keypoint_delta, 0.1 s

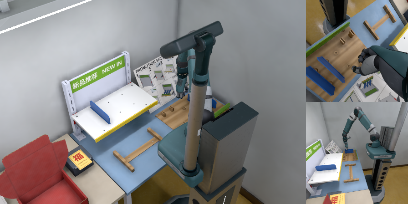R 197 1292 1505, 40 80 44, -53 60 -60, 2, tips 17 45 122, 22 62 91, 5 64 95. Base. Camera 1466, 0 68 74, 100 0 0

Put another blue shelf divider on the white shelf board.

R553532529503497504498503499t500500500i500500500m500500500 B500500500
